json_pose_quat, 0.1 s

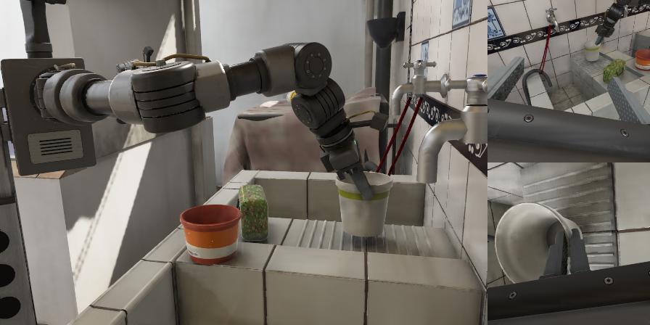R 550 -687 391, 49 -12 -86, -61 -75 -24, 6. L 446 26 613, 38 -92 -7, -87 -33 -37, 110. Camera -36 -1254 636, 47 85 -22, 87 -49 -4
{"right": {"position": [0.550, -0.687, 0.391], "rotation": [0.035, -0.900, 0.349, -0.259], "gripper": 0.006}, "left": {"position": [0.446, 0.026, 0.613], "rotation": [0.266, 0.521, -0.513, 0.628], "gripper": 0.110}}

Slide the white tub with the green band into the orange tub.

{"right": {"position": [0.544, -0.685, 0.433], "gripper": 0.000}}
